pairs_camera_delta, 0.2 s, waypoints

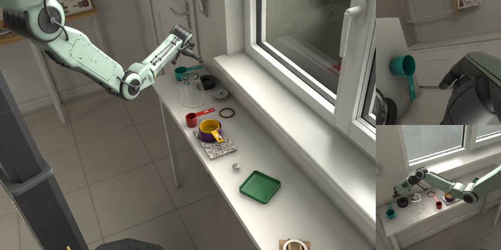R 25 -315 1793, 59 32 74, -58 -47 66, 58, tips 19 3 149, 19 109 150, 8 52 89, -13 48 80. Base. Camera 1064, -11 -77 -63

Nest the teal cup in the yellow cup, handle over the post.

position x=-7 y=-20 z=+40 rotation rx=+0.5 ry=+2.7 rz=+1.3 grip=+1 thumb thumb_x=+0 thumb_y=+0 thumb_z=+0 index index_x=+0 index_y=+0 index_z=+0 middle middle_x=+0 middle_y=+0 middle_z=+0 ring ring_x=+0 ring_y=+0 ring_z=+0 | base forward=+0 left=+0 turn_left=+0.0
